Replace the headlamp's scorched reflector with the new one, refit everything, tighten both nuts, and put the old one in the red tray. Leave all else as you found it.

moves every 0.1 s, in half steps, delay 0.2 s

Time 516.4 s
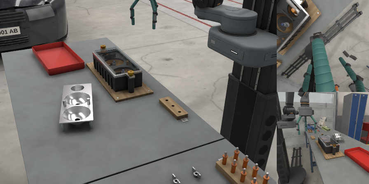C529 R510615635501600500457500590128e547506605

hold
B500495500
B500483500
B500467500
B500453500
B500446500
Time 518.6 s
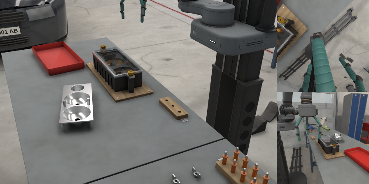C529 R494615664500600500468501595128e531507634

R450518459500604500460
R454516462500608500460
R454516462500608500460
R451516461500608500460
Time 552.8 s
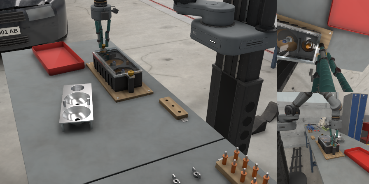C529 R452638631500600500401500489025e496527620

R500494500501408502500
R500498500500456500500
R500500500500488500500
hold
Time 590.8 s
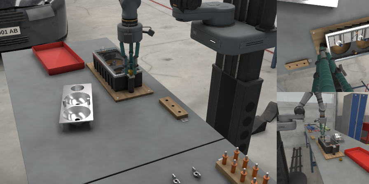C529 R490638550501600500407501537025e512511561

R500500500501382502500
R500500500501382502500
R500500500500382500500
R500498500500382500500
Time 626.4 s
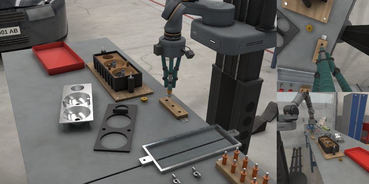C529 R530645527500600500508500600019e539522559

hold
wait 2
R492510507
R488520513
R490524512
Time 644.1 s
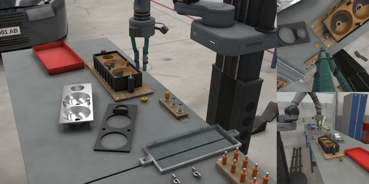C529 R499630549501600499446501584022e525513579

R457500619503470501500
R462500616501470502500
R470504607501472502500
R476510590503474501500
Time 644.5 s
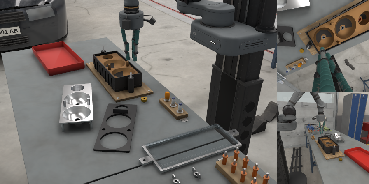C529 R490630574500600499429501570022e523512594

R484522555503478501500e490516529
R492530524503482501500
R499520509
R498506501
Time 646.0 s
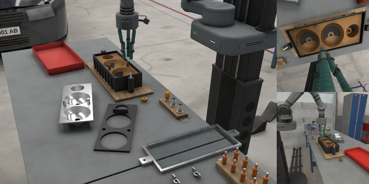C529 R486639588500600500418500557022e517517601

R500518500
R500506500
hold
R500500500500500500478
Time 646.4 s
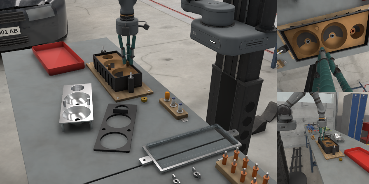C529 R486644588500600500418500557022e515520600

hold
hold
hold
hold
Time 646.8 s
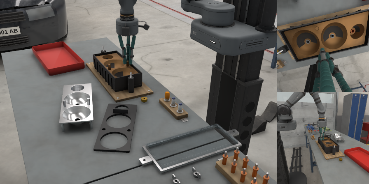C529 R486644588500600500418500557012e515520600

hold
hold
hold
hold
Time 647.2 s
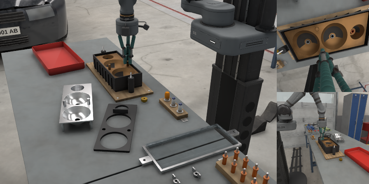C529 R486644588500600500418500557011e515520600

hold
R503484501
R503466501
R503454501
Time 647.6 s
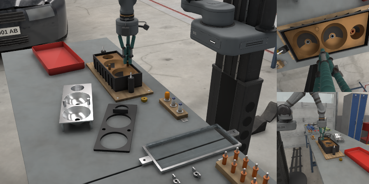C529 R486643588500600500418500557011e515520600

R503446501
R498426501
R496414506
R494424524
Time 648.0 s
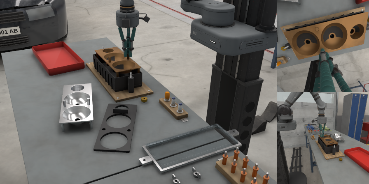C529 R486633588500600500418500557011e520514602

R490446547
R482470577
R475490605
R473500621
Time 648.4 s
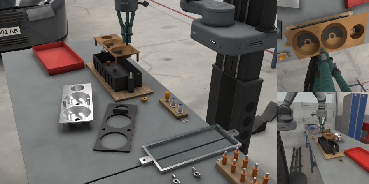C529 R484618598500600500418500557011e529508610

R472500626
R473500627
R473498627
R473498627
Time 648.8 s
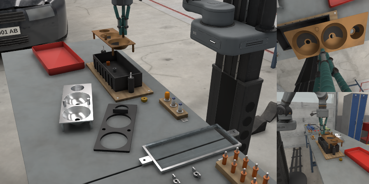C529 R478618625501600499418502557011e526510623

R473500627503500503500e488530564
R473500627
R473498627
R472498626
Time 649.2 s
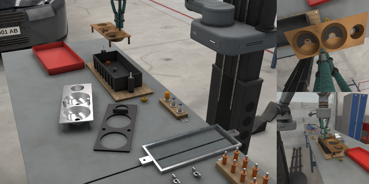C529 R473618649501600499418501557011e523515633

R473502617
R477514598
R483530575
R489558545
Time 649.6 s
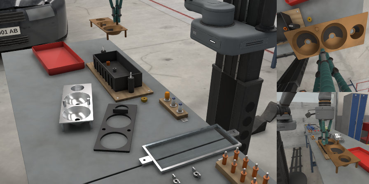C529 R468619675501600499418501557011e517524647

R492582520
R495594504
R497594499
R499576498
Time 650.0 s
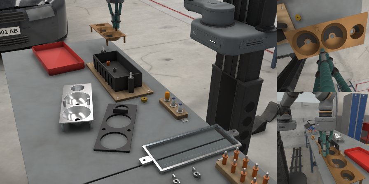C529 R466635684501600500418501557011e511537655

R499552496
R499534496
R499526496e500520504
R499514498
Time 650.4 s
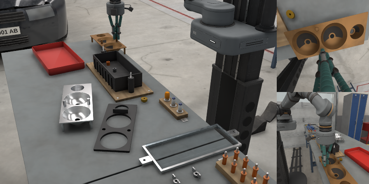C529 R466648684500600500418500557011e509543657

hold
hold
hold
R500502500500500500512
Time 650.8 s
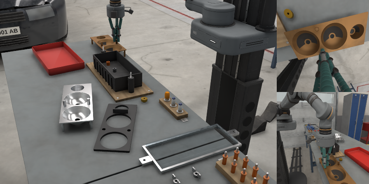C529 R466650684500600500418500557011e509546657

hold
hold
hold
hold
hold
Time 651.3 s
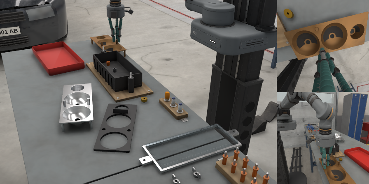C529 R466651684500600500418500557023e509546657

R500474500
R499446498
R499426492500502500500
R500420477500504500500
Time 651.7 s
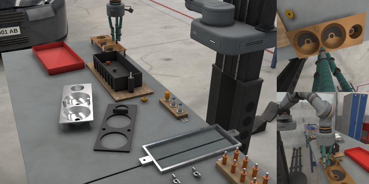C529 R466645684500600500418500557023e510542656

R497434446499506498500
R493458413499506498500
R490482386499504498500
R488496376499504498500
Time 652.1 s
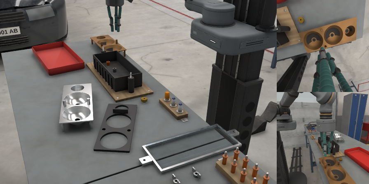C529 R465631673499600500420499560023e512531648

R489500372499506498500
R491500371498506501500
R491500371498504501500e495486434
R491500371499504498500e492496433
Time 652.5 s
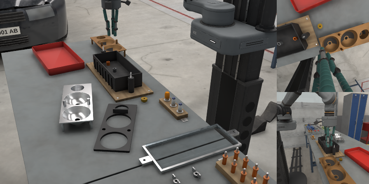C529 R463631645500600500422499563023e511524633

R489500372499506498500e486494428
R489500372498506501500e486492428
R489500372498504501500e486494428
R491500371497504499500e484502429
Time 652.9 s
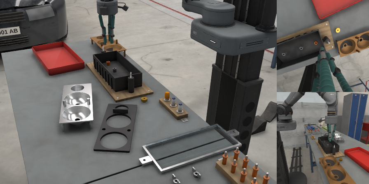C529 R460630617500600501425499566023e508522617

R491500371497506499500
R491500371498506501500
R488500370500504500500
R491500371500504500500
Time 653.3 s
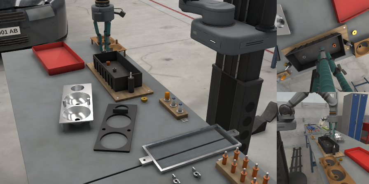C529 R458630590500600500428500569023e505523601

R489500374498506501500
R489500374
R489500372498504501500
R491500371500506500500
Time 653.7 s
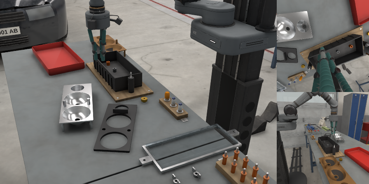C529 R456630565500600500430500571023e502525588

R491500371500506500500e485536414
R489500372498504501500
R489500374498504501500
R489506378498504501500
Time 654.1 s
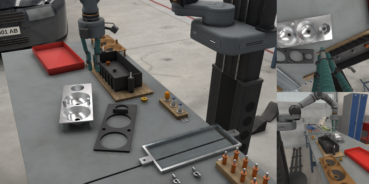C529 R453630534501600501433500574023e497533564

R491526395499506503500
R492546422499506503500
R495552457
R496546484499502503500
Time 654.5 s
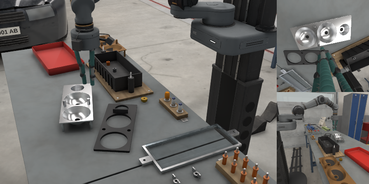C529 R452636511501600501436500577023e495544546

R497526499
R499508503498500501500
hold
R500500500
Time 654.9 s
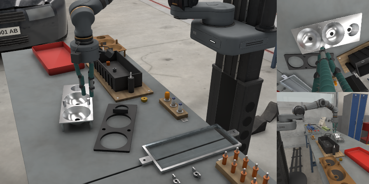C529 R451642509500600500437500578023e494548544

hold
hold
hold
R496516506
R492532512
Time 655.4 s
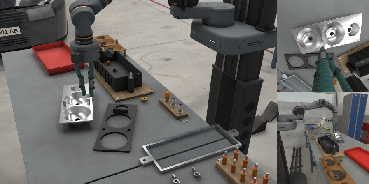C529 R451642509500600500437500577023e494548544

R493540509
R497536503
R500522500
hold
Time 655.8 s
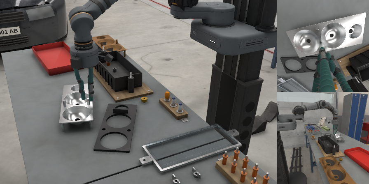C529 R450649510500600500437500577023e492552544

hold
R500498500500500500477
hold
hold
hold
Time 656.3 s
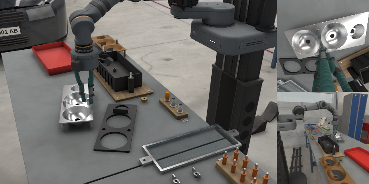C529 R450650510500600500437500577022e492553544

hold
hold
R500500500
hold
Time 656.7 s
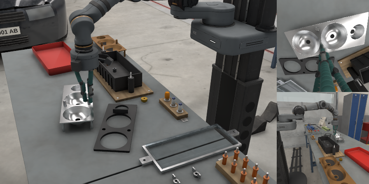C529 R450650510500600500437500577011e492553544

hold
hold
R500480500
R500456500
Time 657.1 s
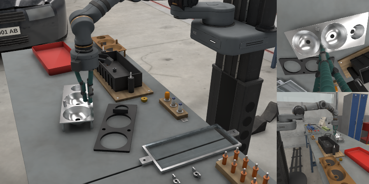C529 R450650510500600500437500577011e492553544

R498430501
R501412502e512458508
R503400501e514454508
R504402505e514454508
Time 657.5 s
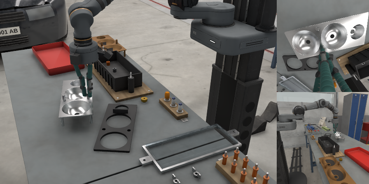C529 R450639510500600500437500577011e494545546

R509420518500498500500
R518444538500496500500
R529470566502494499500
R538486586502492499500
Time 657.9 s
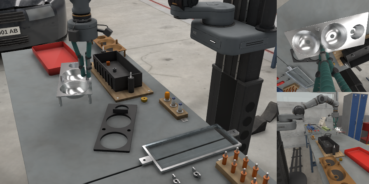C529 R451621513500600499436500577011e498534551

R546496600500490500500
R551498607500488500500
R552500611501488497500
R552500611503490497500
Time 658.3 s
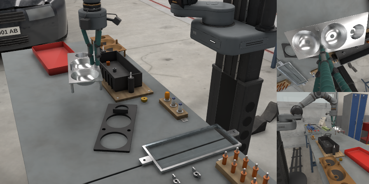C529 R460618532499600499431500572011e506523569

R549500610501490497500
R549498610502488499500
R551498609502488499500
R551500609502490499500
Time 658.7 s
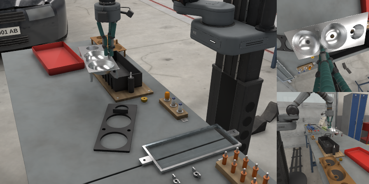C529 R471618556499600499425500566011e516514586

R547502602501490497500
R541504594501490497500
R531520572504494499500
R522534547502496499500
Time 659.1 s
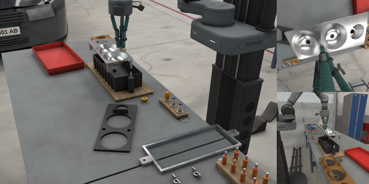C529 R482618579500600499419500559011e526509601

R511540524
R503534509
R501520504
hold
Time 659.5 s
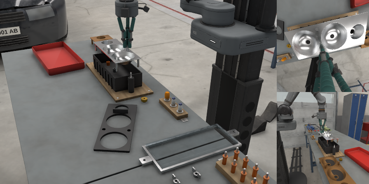C529 R486626588501600499418501557011e524510603

hold
R499498498501500502500
hold
R500498500
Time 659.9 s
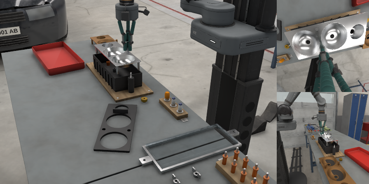C529 R486627588500600500418501557011e524511603

R500500500
R500512500501500502500
R497526499500500506500e497514497
R497534499498500507500e496518500
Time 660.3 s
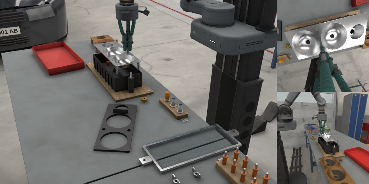C529 R486628588500600500418500557011e523511603

R499534503498502507500
R499530503498502507500
R498528501500500504500
R500524500
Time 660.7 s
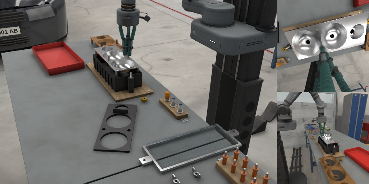C529 R486635588495600499418497557011e522515602

R500518500501500502500
R501510497
R502502495
R502500495498500501500
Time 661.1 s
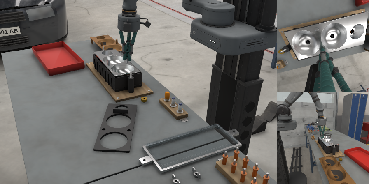C529 R485640588494600499418495557011e520517601

R502502499496500500500
R503502501
R505500502499500498500
R503500501502500495500
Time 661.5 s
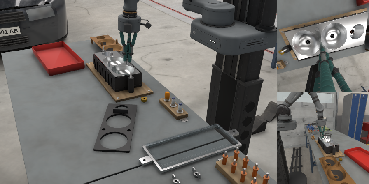C529 R486640588494600498418496557011e520517601

R500504500504500492500
R498510501504500494500
R496514501
R496512501
